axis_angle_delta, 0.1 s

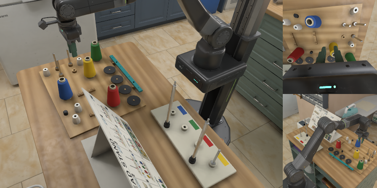R 711 -164 180, 0 0 -100, 2 -100 0, 24. Base. Camera 902 659 764, -38 -58 -72, -86 52 4

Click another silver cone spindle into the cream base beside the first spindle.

position: 3.0 -4.2 -1.3; rotation: -0.60 -0.72 -0.35 0.3
base: 0.0 0.0 0.0
